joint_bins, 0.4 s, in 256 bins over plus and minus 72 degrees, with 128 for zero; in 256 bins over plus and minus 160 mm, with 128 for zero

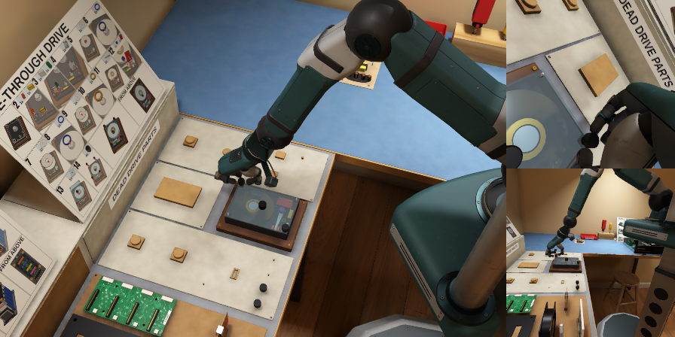R joints -44 55 104 -7 -22, 452 374 42, 8 -24 -97, 47 86 -18, 13, tips 17 27 106, 18 67 107, 6 43 74. Torso joints 740. Base. Camera -340 606 1145, 59 -19 -79, -31 -95 0

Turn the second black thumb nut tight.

126 128 133 116 93 35 128 128 128 128 128 128 128 128 128 128 128 128 128
